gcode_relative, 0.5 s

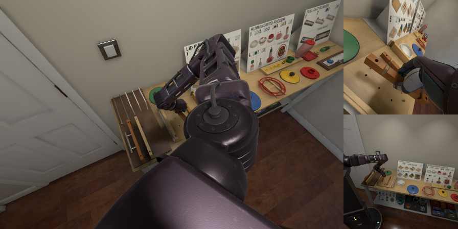R 285 -416 104, -2 1 -100, -39 -92 0, 11, tips 12 26 104, 20 49 106, 5 51 105, -8 36 47, -19 36 43. Base. Head -56 59. Camera 88 -60 741, 29 -42 -86, -83 -56 0

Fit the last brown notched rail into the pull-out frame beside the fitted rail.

G91 G1 X-4.5 Y-9.1 Z-43.2 A-1.5 B-0.4 C-8.4 S0.0
